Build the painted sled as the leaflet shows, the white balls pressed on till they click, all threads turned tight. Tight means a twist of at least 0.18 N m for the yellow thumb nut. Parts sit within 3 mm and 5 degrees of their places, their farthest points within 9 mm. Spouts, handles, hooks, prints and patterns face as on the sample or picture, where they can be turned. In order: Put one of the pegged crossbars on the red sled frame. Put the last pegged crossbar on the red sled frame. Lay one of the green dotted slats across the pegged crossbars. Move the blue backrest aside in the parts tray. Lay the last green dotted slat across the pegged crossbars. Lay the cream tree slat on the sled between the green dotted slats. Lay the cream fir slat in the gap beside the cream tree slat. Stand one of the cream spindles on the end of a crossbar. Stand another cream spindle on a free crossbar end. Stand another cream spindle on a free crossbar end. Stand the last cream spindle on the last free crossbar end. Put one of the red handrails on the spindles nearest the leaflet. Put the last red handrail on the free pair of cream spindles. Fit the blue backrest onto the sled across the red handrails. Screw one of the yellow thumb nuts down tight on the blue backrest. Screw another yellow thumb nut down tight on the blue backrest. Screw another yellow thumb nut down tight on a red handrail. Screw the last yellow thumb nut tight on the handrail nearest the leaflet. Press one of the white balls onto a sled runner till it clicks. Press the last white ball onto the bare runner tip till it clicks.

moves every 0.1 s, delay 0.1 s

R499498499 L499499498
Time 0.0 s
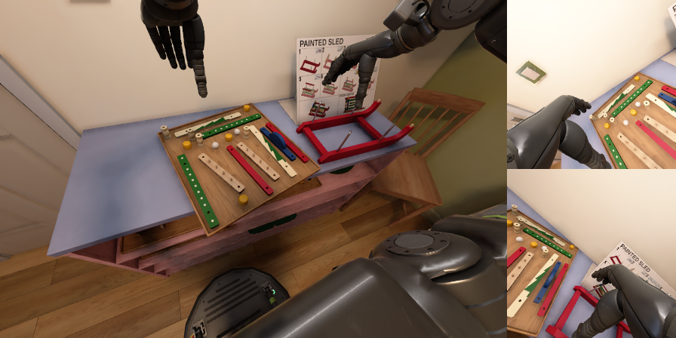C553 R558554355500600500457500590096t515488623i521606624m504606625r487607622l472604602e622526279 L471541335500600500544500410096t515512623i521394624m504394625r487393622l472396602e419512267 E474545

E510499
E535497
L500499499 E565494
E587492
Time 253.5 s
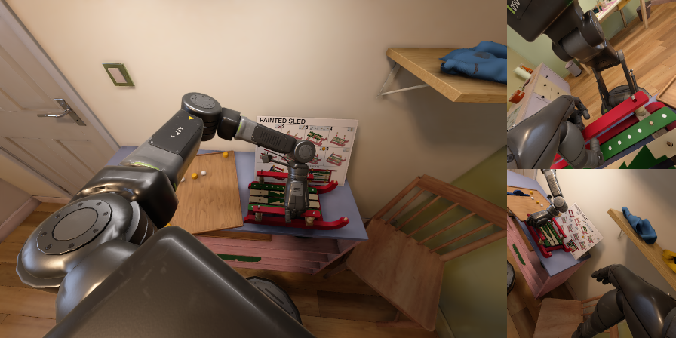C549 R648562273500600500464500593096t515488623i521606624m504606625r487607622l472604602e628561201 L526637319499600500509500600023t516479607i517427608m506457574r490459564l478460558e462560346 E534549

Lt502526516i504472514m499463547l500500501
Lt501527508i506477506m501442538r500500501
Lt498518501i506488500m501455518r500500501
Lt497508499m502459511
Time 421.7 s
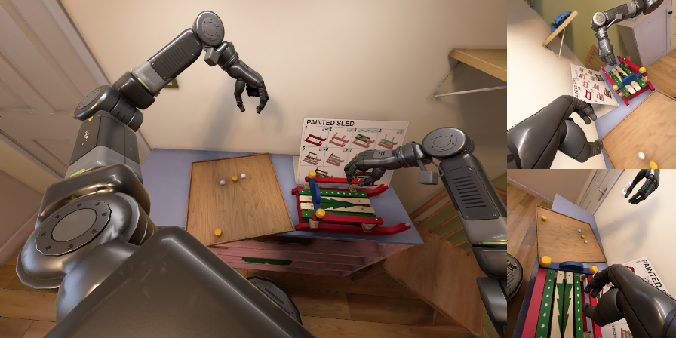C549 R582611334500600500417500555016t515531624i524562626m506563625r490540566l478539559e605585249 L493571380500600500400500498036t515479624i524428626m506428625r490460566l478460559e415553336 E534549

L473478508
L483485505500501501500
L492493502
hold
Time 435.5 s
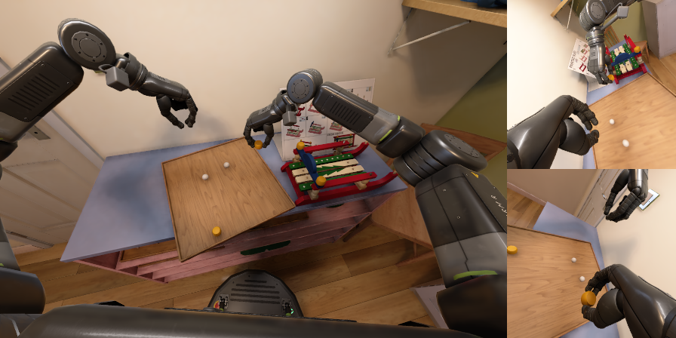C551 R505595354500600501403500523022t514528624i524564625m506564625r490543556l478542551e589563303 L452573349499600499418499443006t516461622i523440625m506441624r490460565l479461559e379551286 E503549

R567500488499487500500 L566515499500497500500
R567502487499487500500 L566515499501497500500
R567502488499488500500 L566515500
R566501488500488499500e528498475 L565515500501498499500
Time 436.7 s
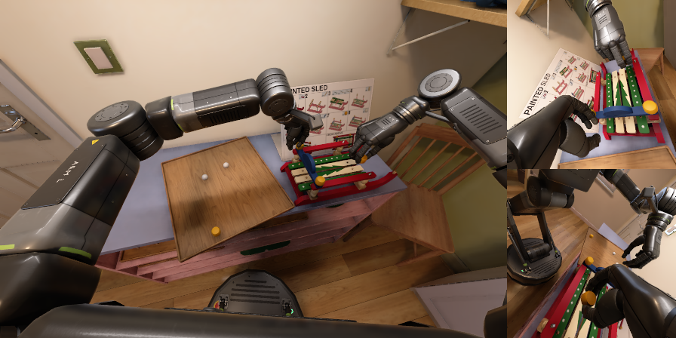C551 R585598340500600501403500475022t514528624i524564625m506564625r490543556l478542551e621561275 L533593350499600499425499434016t515468624i523438625m506438625r490460566l479461560e438554317 E503549

R523518495 L556524500501498499500e560504493
R509516497500499499500 L539536500501498499500e543515491
R501511499 L520545500e525524492
R497505500 L505544501e511526494
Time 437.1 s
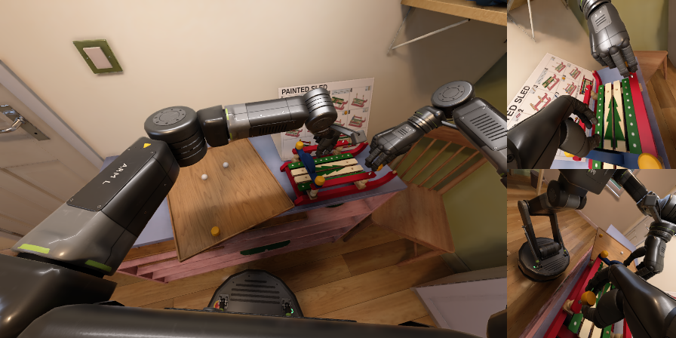C551 R597605338500600500404500471022t514528624i524564625m506564625r490543556l478541551e621563273 L556605350499600500427499432016t515468624i523438625m506438625r490460566l479461560e460557315 E503549

R497502499 L499536500e506520496
R499500499500500500500 L498524500
L499516499
L499510499
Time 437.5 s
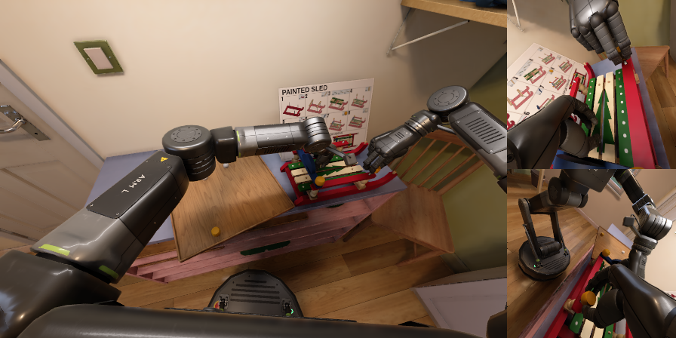C551 R597607338500600500404500470022t514528624i524564625m506564625r490543556l478541551e622563273 L558621350500600500427500432016t515468624i523438625m506438625r490460566l479461560e463566313 E503549

Ri500495499 L499508499
L498505499
L498502499
hold
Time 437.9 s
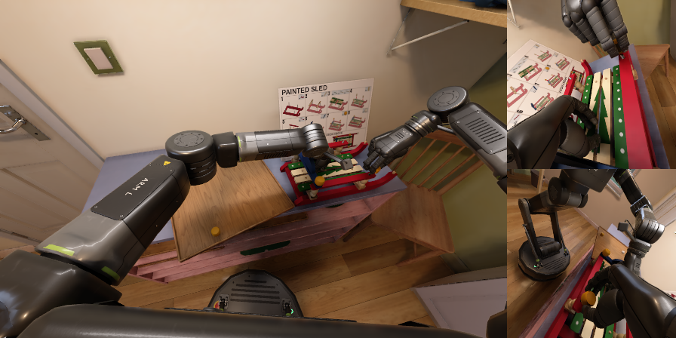C551 R597607338500600500404500470022t514528624i524565625m506564625r490543556l478541551e622563273 L558625350500600500427500432016t515468624i523438625m506438625r490460566l479461560e463568312 E503549

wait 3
R497498499 L497499500
hold
R497498499 L497499499i501500500
hold
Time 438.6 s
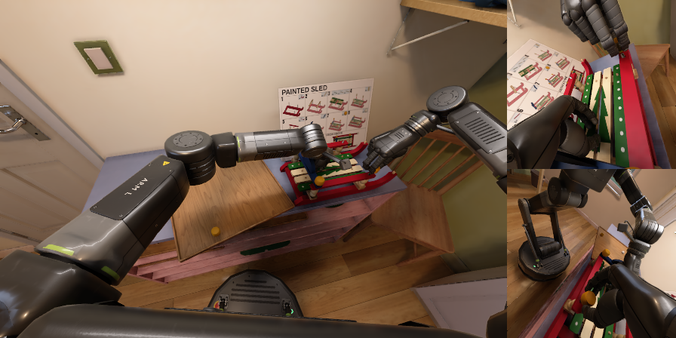C551 R596607338500600500404500470022t514528624i524564625m506564625r490543556l478541551e622564273 L557625350500600500427500432016t515468624i523438625m506438625r490460566l479461560e463568312 E503549

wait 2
L498501498t501501501
L497504498
L496507497i499500500
L496510496
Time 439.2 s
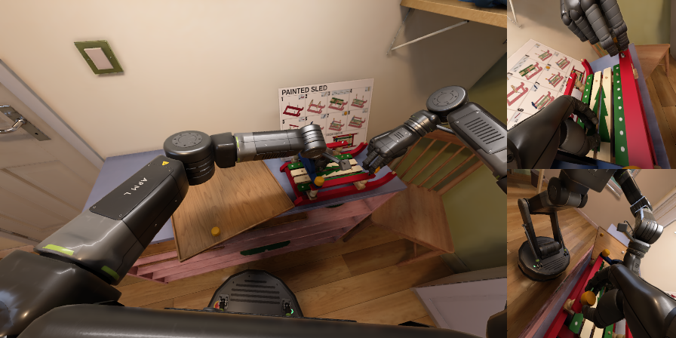C551 R596607338500600500404500470022t514528624i524564625m506564625r490543556l478541551e622564274 L557625350500600500427500432015t515467624i524437625m506438625r490460566l479461560e462568313 E503549

L495512496t501503501
L495514496
R499499500 L494515496t501505501
Lt502506501
L494515496
Lt502507501i500502500
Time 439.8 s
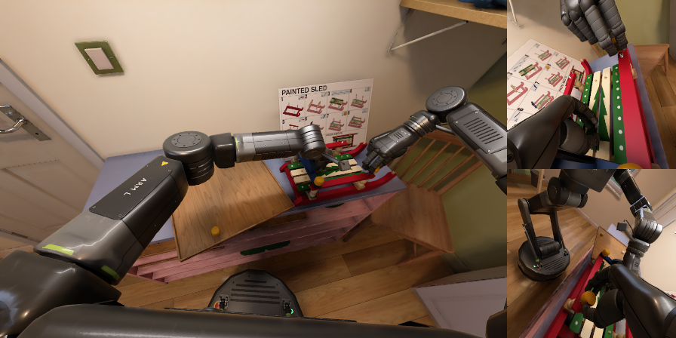C551 R596607338500600500404500470022t514528624i524564625m506564625r490543556l478541551e621564274 L556625350500600500427500432014t514466624i523437625m506438625r490460566l479461560e462569313 E503549

hold
L495515497t503508501
Li501501500m501499500
Lt503508501
R498500499 L495516497
R497502498500499500500 Lt503508501m500499501
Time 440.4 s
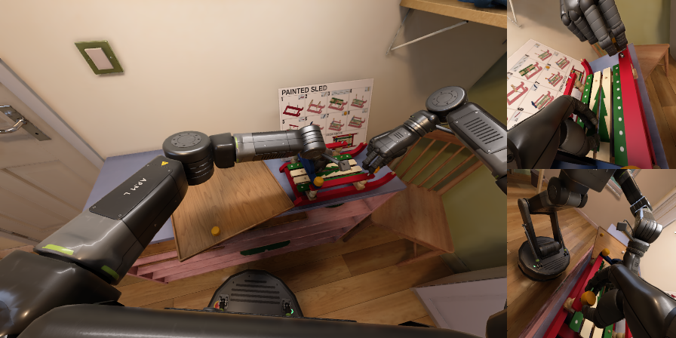C551 R596607338500600500404500470022t514528624i524564625m506564625r490543556l478541551e621564274 L556625350500600500427500432015t514468624i524439625m507438625r490460566l479461560e462569313 E503549

R498502498
R499501499
Li500499501
Lt504507502i500498501
